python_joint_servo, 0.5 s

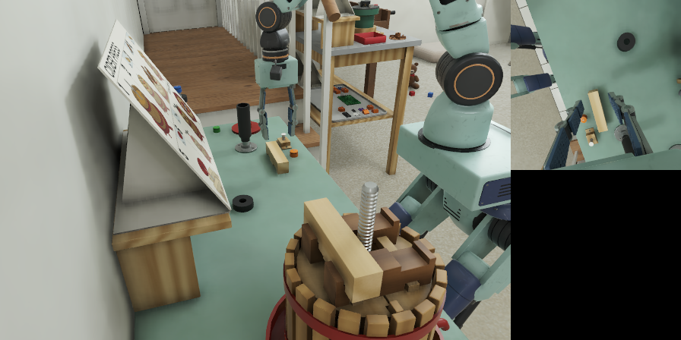R joints 26 19 -12 115 9 48 49, 372 -234 896, 0 6 -100, 100 -3 0, 58. Torso joints 287. Base. Camera 649 666 1317, -19 -84 -50, -97 25 -5
arm.servo_j([0.458, 0.327, -0.202, 2.013, 0.151, 0.843, 0.848])
arm.gripper.move(0.058)
torso.move(0.287)
base.move(0.000, 0.000, 0.000)

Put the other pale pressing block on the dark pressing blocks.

arm.servo_j([0.479, 0.377, -0.228, 2.004, 0.120, 0.768, 0.823])
